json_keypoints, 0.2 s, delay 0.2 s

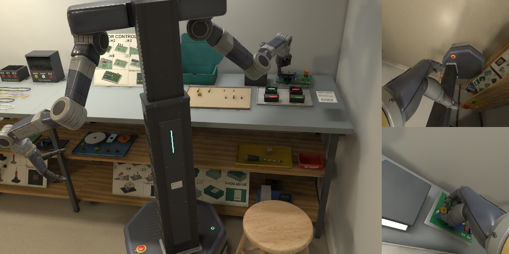R 296 -727 864, 2 0 -100, 80 -59 2, 6, tips 12 32 125, 18 61 126, 7 44 69, -10 42 62, -22 41 56. L 25 425 748, 26 -89 -38, 48 -23 85, 96, tips 15 12 123, 21 -106 124, 4 -106 125, -13 -107 122, -28 -104 102. Base. Camera -1228 220 1545, 83 -24 -50, -30 -95 -6
{"right": {"points": [293.7, -727.3, 983.9, 285.6, -719.7, 863.7, 306.5, -735.2, 864.1], "thumb": [11.8, 31.9, 124.8], "index": [18.2, 61.4, 125.8], "middle": [6.8, 44.5, 68.7], "ring": [-9.6, 42.1, 61.6], "little": [-21.9, 40.6, 55.9]}, "left": {"points": [-5.7, 531.4, 794.1, 53.1, 411.8, 797.4, -2.2, 438.1, 698.9], "thumb": [15.0, 12.0, 123.1], "index": [21.1, -105.7, 124.2], "middle": [4.0, -106.2, 125.3], "ring": [-12.5, -106.9, 121.5], "little": [-28.1, -104.4, 102.2]}, "base": [0.0, 0.0, 0.000]}

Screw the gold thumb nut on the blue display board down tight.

{"right": {"points": [293.3, -727.4, 983.9, 284.3, -719.1, 863.7, 307.0, -735.9, 864.2], "thumb": [16.5, 28.4, 123.8], "index": [14.4, 65.8, 125.7], "middle": [6.8, 44.3, 68.5], "ring": [-9.7, 42.0, 61.2], "little": [-21.6, 40.7, 55.5]}, "left": {"points": [-5.9, 531.5, 794.1, 52.8, 411.9, 797.4, -2.4, 438.2, 698.9]}}
